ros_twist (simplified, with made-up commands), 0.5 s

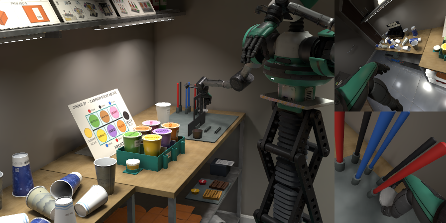R -98 -811 44, -1 1 -100, -74 -68 0, 56, tips 15 10 125, 23 81 126, 6 82 125, -10 41 58, -21 41 53. L 412 178 530, 0 0 -100, -100 0 0, 96, tips 15 12 123, 21 -106 124, 4 -106 125, -13 -107 122, -28 -104 102. Base. Camera 1519 1323 754, -52 -82 -26, -84 54 -1

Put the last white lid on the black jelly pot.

right_twist: {linear: {x: 0.001, y: -0.001, z: 0.287}, angular: {x: 0.00, y: 0.00, z: 0.00}}
right_gripper: {position: 0.042}
right_thumb: {thumb_x: -0.002, thumb_y: 0.002, thumb_z: -0.001}
right_index: {index_x: 0.000, index_y: 0.000, index_z: 0.000}
right_middle: {middle_x: 0.000, middle_y: 0.000, middle_z: 0.000}
right_ring: {ring_x: -0.002, ring_y: 0.001, ring_z: -0.002}
right_little: {little_x: 0.000, little_y: 0.000, little_z: 0.000}
left_twist: {linear: {x: 0.000, y: 0.000, z: 0.000}, angular: {x: 0.00, y: 0.00, z: 0.00}}
left_gripper: {position: 0.096}
left_thumb: {thumb_x: 0.000, thumb_y: 0.000, thumb_z: 0.000}
left_index: {index_x: 0.000, index_y: 0.000, index_z: 0.000}
left_middle: {middle_x: 0.000, middle_y: 0.000, middle_z: 0.000}
left_ring: {ring_x: 0.000, ring_y: 0.000, ring_z: 0.000}
left_little: {little_x: 0.000, little_y: 0.000, little_z: 0.000}
cmd_vel: {linear: {x: 0.000, y: 0.000}, angular: {z: 0.000}}
